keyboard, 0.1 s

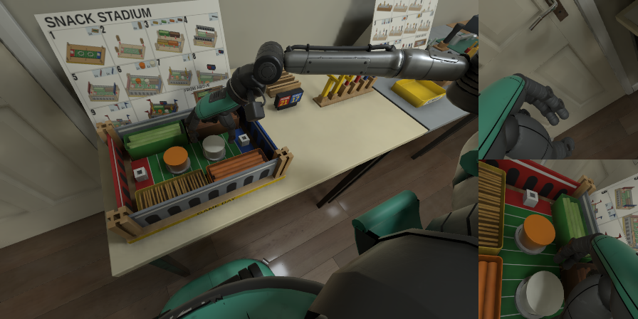R -42 376 321, 0 100 -2, -100 0 8, 74, tips 15 2 125, 24 91 126, 6 92 126, -10 40 64, -22 39 59. L -526 169 43, 2 100 -1, 43 -2 -90, 22, tips 15 -28 124, 24 -65 126, 6 -65 126, -10 -40 66, -21 -39 59. Base. Head -26 48. Camera 461, 5 82 56, 100 -7 0

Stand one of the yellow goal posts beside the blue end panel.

R> x2 thumb -1 -5 0 index -3 4 0 middle -1 -17 -7
